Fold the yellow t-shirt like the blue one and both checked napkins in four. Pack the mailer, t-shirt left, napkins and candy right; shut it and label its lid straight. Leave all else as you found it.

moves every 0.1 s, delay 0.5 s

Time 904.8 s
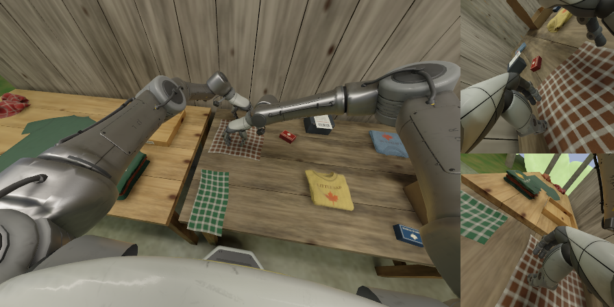C552 R504635369500600500403500523043t514521634i525580636m507580636r489581631e591544319 L515636416508598518403504522043t514479634i525419635m507419635r489419632e451561341 E509552

L498498495
L498497494
hold
hold
hold
R500501498 L500501497
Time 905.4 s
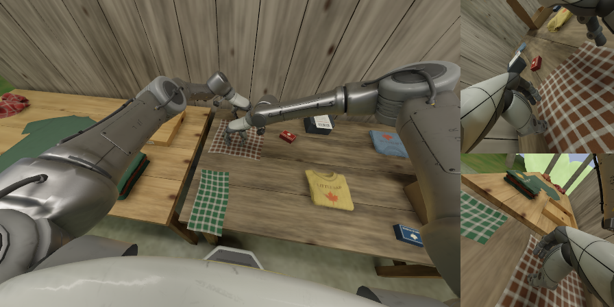C552 R504635369500600500403500523043t514521634i525580636m507580636r489581631e591544319 L515636416508598518402504522043t514479634i525419635m507419635r489419632e451561341 E509552

R500507498e499511501 L499506497e505517499
R500515499e499520501 L499514497e505524498
R500520499e499525501 L499520497e507529498
R500520499e498524501 L500520497e507530498
R500516498e499521500 L500517497e505525499
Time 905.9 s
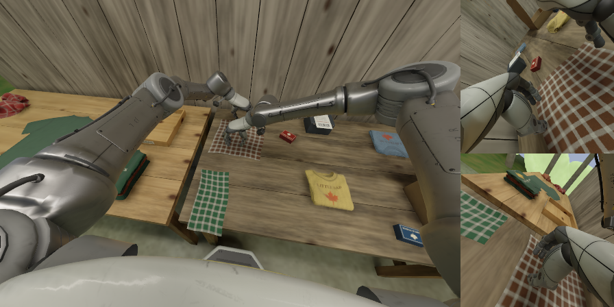C552 R504636369500600500403500523043t514521634i525580636m507580636r489581631e591544319 L515635415508598518402504522043t514479634i525419635m507419635r489419632e449559341 E509552

R500508498e500515500 L499508497e503516500
hold
L499497496
hold
hold
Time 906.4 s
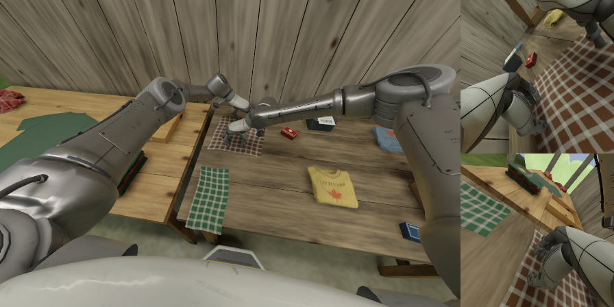C552 R504637369500600500403500522043t514521634i525580636m507580636r489581631e591544319 L515637415508598518402504522043t514479634i525419635m507419635r489419632e450561341 E509552

hold
R499501499 L499501497
R499502498 L499502497
R500503498 L500503497
R500503499 L500504497
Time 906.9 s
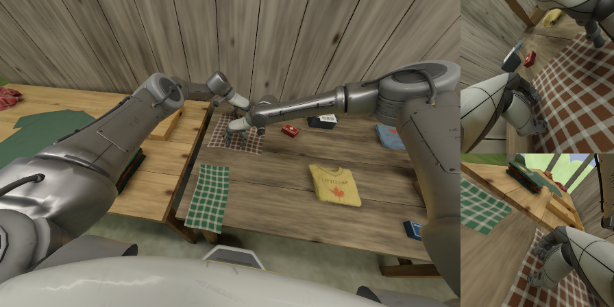C552 R504636369500600500403500523043t514521634i525580636m507580636r489581631e591543319 L515635415508598518402504522043t514479634i525419635m507419635r489419632e450559342 E509552

R500504499 L500505497
hold
R501504499i500501500m500501500 L499505497
hold
hold
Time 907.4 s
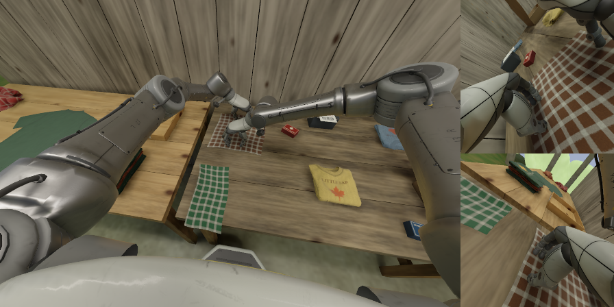C552 R504636370500600500403500523043t514521634i525580635m507580635r489581631e591544319 L515636415508598518402504522043t514479634i525419635m507419635r489419632e450561342 E509552

hold
Lt500501501
R500503499r500499500 L499504497t500500501m500501500r500501500
Rt500504500i500498500m500499500r500497500 Lt500498500r500503500
Rt501512498i500494499m500497499r500495500 Lt501491498i500505499m500503499r500506500
Rt501519496i499490498m500495499 Lt501484497i499509499m500505499
Rt501517496i499491498m500495499r500496500 Lt501484497
Rt500510498i499493500m500495500r500496500 L499504496t501485496i499511498m500505499r500502500
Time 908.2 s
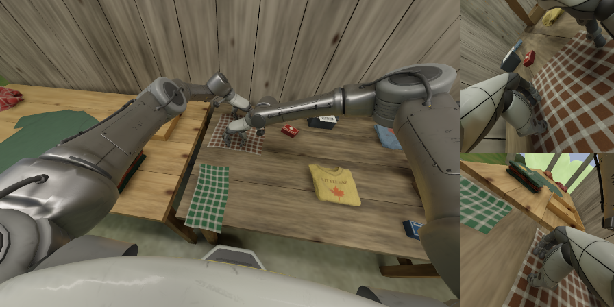C552 R504637370500600500403500522043t514521634i525580635m507581635r489581631e591545320 L515636416507598518402503522043t514479634i525419635m507419635r489419632e451562342 E509552

Rt499501501i500498501r500496500 Lt498511502i501499501m500498501r500497500
R501502499t498496502i500500501r500496500
R500500499500500500500t498497501i501499500m500498500r500496500 L500499498500500500500i501495502
Rt499499500m500498500r500496500 Lt499508501i501495501
Rt499501500i500499500m500498500 L500500497t499505501i501496501
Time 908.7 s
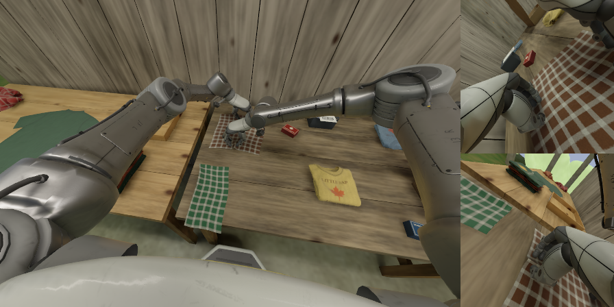C552 R504637370499600500403499522018t517539631i524571633m507575634r489575631e591545319 L515636416508598518403504522023t516463631i524424635m507425634r489425632e451562341 E509552

Rt499501500 L499500496t499504501
Rt499501500i500499500m500499500r500499500
Rt499499501r500499500
Rt499498501i500500501r500499500 Li500499500
Rt499497501i500501501m500500501
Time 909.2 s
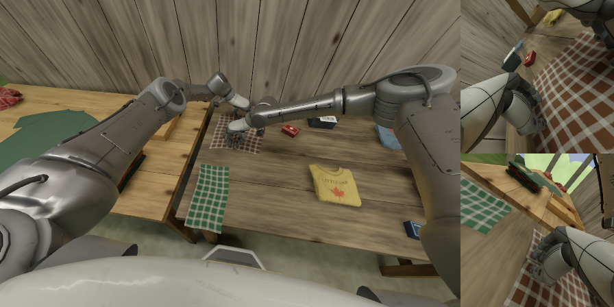C552 R504637370499600500403499522017t516537632i525569634m507571634r489568631e591545319 L515636416509598518402505522036t514475634i525423636m507423635r489422632e451562341 E509552

Rr500499500 L499502496t500501500i500500499
Rt499497501m500499501r500498500 L499503497
Li499501500
L499503496t500501500
L499504496t500500501i500501500
Lt500500501i500501500
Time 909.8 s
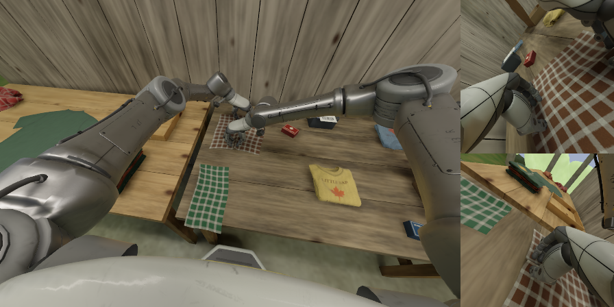C552 R504637370499600500403499522017t516536633i524568635m506570635r489567631e591545319 L515636416508598518402504522040t514478634i525421636m507423635r489422632e451561341 E509552

R500501499
Lt500500499
hold
Rr500499500 Lt500498500i500502500m500501500r500501500
L499503496t501493499i500504499m500502499r500505500
Lt501485497i500508498m500504498r500506500
L500504496t502478495i499510498m500505499
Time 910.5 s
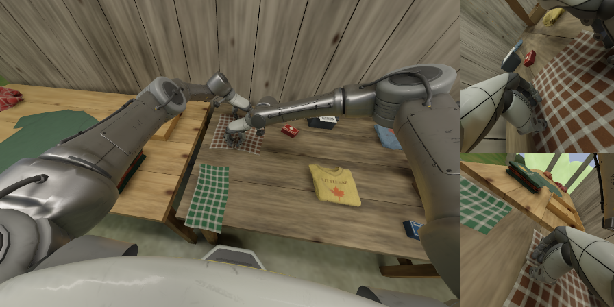C552 R504637370499600500403499522018t516535634i524568635m506569635r489565631e591545320 L515636416508598519402504522038t514477635i525422636m507423635r489422632e451562342 E509552

Lt501485497i499506499r500502500
Lt500487496i499508498m500505499r500503500
Lt498513504i501495502m500499501r500499500
Lr500498500
L498503497t498512504m500499502r500499500
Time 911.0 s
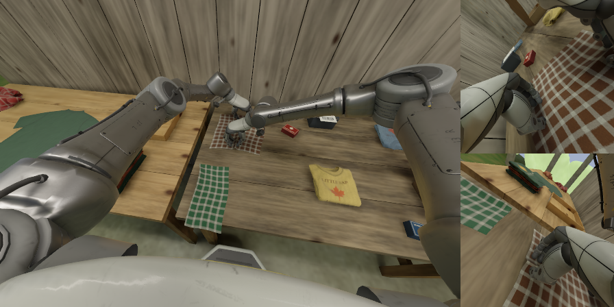C552 R504636370499600500403499522018t516534634i524568635m506569635r489564631e591545319 L515636416508598518402504522025t516469633i525428634m507426634r489427632e451562341 E509552

Lt499506502i501497502
Lt499504501i501498501m500501500r500502500
Lt499501500i500499500m500502499r500503500
L499504497t500492498i500503499m500504498r500506500
Lt501484495i499508498m500506498
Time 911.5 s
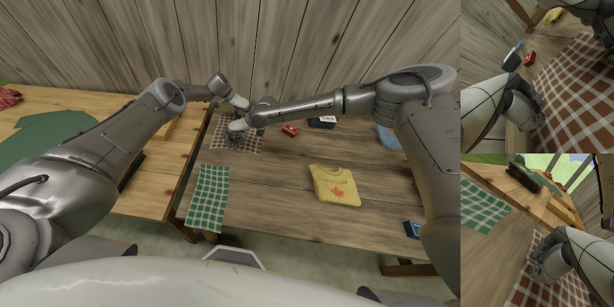C552 R504637370499600500403499522018t516534634i524569635m506569635r489564631e591545319 L515636416509598518402505522020t516465633i524430634m507427635r489427632e451562341 E509552

Lt502475491i499514496m499508498
Lt501481492i499513496
Lt499492497i499506498m500503499r500502500
L498503497t498502502i500503500m500500501r500503500
Lt498503502i500502500m500499501
L498503497t499498500i500504499m500501500r500502500
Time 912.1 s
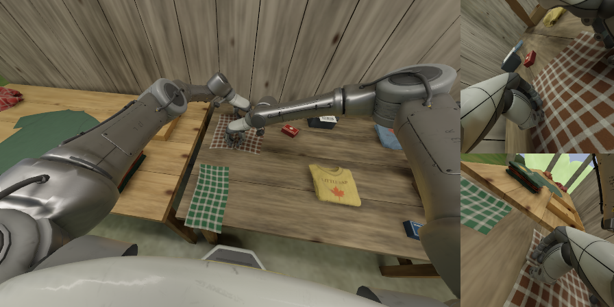C552 R504636370499600500403499522018t516534634i524569635m506569635r489564631e591545319 L515637416509598518403505522004t518454630i524435634m507434634r489434632e451563341 E509552

Lt498512505i501495503m501498502r500499500
Li501498503m501499502
Lt498509503i501499502m500501501r500501500
Lt499500500i500498500m500501500r500503500
Lt501491498i500502499m500503499r500505500
Lt501486495i499505498m500503498
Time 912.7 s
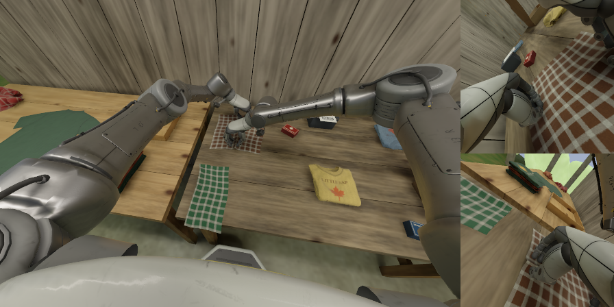C552 R504637370499600500403499522018t516535634i524569635m506569635r489564631e591545319 L516637416509598518403505522000t519450630i524438633m506438633r489437632e451563341 E509552

L499504496t501485494i499507497m500504498
L498503497t501482492i499511496m499505498
Lt501481491i499512495m499505498
R500500499 L499499497500500500500t501483491
Lt501483492m500503499
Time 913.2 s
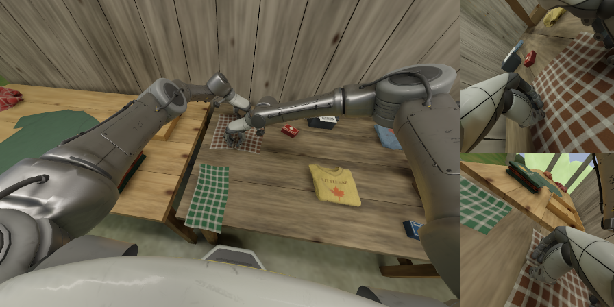C552 R504637370499600500403499522018t516534634i524569635m506569635r489564631e591545320 L515636416509598518402505522003t517457633i524437634m507438635r489439632e451563341 E509552

Lt501484492i498513495
Lt501484492r500501500
Lt501483491i497514495m500503499
Rt500498500r500501500 Lt500489495i497510497m500501500
R500501499t499497501i500502501m500501500r500504500 Lt498512504i499499501m501496502r500497500
